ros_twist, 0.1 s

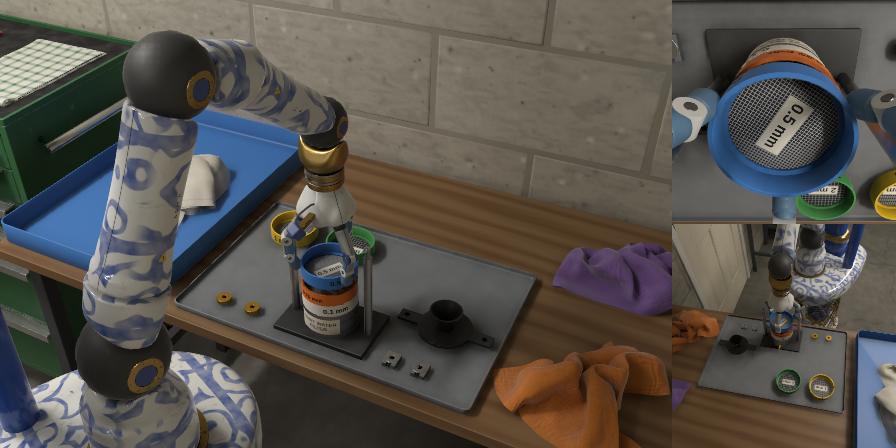R 443 102 144, 0 0 -100, 11 99 0, 87, tips 0 -52 147, 45 26 147, -44 26 147. Base. Camera -129 -690 912, 49 65 -58, 79 -61 -3

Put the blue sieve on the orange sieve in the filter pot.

twist: {linear: {x: 0.002, y: -0.002, z: -0.032}, angular: {x: 0.00, y: 0.00, z: 0.00}}
gripper: {position: 0.072}
thumb: {thumb_x: 0.000, thumb_y: 0.000, thumb_z: 0.000}
index: {index_x: 0.000, index_y: 0.000, index_z: 0.000}
middle: {middle_x: 0.000, middle_y: 0.000, middle_z: 0.000}
cmd_vel: {linear: {x: 0.000, y: 0.000}, angular: {z: 0.00}}
